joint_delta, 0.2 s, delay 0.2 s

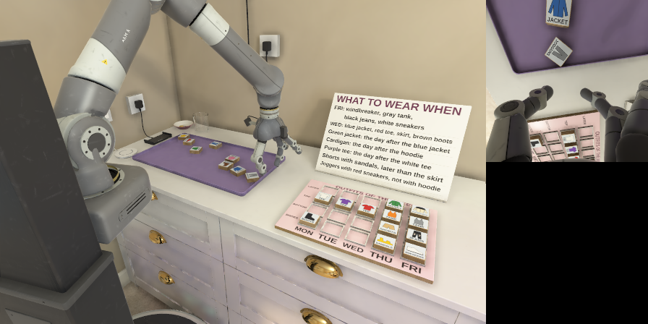R joints 10 37 -36 107 18 51 -48, 480 -331 79, 3 -1 -100, 88 -48 3, 51, tips 0 -38 176, 30 125 157, 0 36 178, -30 125 157. Torso joints 732. Base. Camera -382 -500 533, 85 26 -45, 27 -96 -4

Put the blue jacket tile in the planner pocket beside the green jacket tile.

R367489494545518463659501t500500500i500500500m500500500r500499501 B500500500
